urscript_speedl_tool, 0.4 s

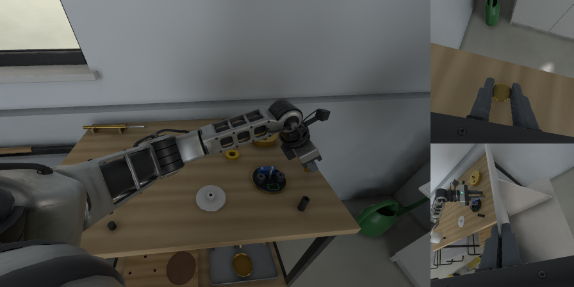R 616 90 58, -41 65 64, 87 49 5, 3. L 278 381 376, 58 81 7, 12 0 -99, 24. Base. Head 31 39. Camera 1241, 0 63 78, 100 0 0

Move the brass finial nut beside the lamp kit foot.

speedl(in_tool([0.000, 0.000, 0.000, 0.00, 0.00, 0.00]), a=5) # right
rq_move(255) # right
speedl(in_tool([-0.012, 0.039, 0.069, -0.03, 0.00, 0.04]), a=5) # left
rq_move(220) # left
set_base([0.000, 0.000, 0.000])
set_head([0.00, 0.00])
